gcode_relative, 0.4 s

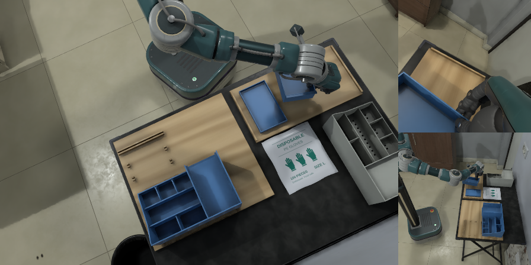R 644 -69 79, -14 -12 -98, 54 83 -18, 0, tips 16 40 123, 23 53 125, 7 51 125, -10 42 56, -22 41 51. Base. Camera 750 -540 1004, -27 15 -95, 74 67 -10

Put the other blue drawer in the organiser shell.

G91 G1 X-33.2 Y-49.7 Z6.0 A0.0 B-0.1 C-20.8 S0.0
